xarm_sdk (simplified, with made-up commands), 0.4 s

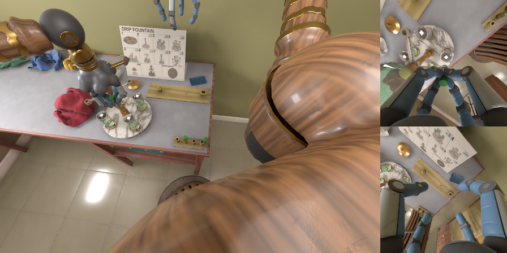R 740 -400 1267, 0 0 -100, -70 -71 0, 108, tips 0 -64 178, 64 0 179, 0 64 178, -64 0 179. L 584 20 1135, 8 2 -100, -65 -75 -7, 12, tips 0 15 178, 14 0 178, 0 -16 178, -17 0 178. Base. Camera 92 -38 1610, 39 -26 -89, -55 -83 0
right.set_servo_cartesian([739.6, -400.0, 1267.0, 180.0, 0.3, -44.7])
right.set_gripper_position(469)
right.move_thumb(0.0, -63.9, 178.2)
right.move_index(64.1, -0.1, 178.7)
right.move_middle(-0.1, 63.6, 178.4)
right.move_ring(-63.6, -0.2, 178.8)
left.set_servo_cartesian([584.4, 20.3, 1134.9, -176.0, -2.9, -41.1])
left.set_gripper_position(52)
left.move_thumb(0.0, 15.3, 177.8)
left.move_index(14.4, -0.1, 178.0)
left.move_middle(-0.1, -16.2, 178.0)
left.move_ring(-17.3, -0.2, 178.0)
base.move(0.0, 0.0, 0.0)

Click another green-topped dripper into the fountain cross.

right.set_servo_cartesian([739.6, -399.8, 1267.0, 180.0, 0.3, -44.7])
right.set_gripper_position(472)
right.move_thumb(0.0, -63.8, 178.2)
right.move_index(63.7, 0.0, 178.6)
right.move_middle(0.0, 64.0, 178.4)
right.move_ring(-63.6, -0.3, 178.8)
left.set_servo_cartesian([585.5, 19.2, 1124.2, -176.0, -2.9, -41.1])
left.set_gripper_position(0)
left.move_thumb(0.0, -11.7, 159.6)
left.move_index(-25.3, 0.0, 146.3)
left.move_middle(-1.9, 23.8, 146.9)
left.move_ring(22.7, -0.2, 145.9)
base.move(0.1, -0.1, 0.0)
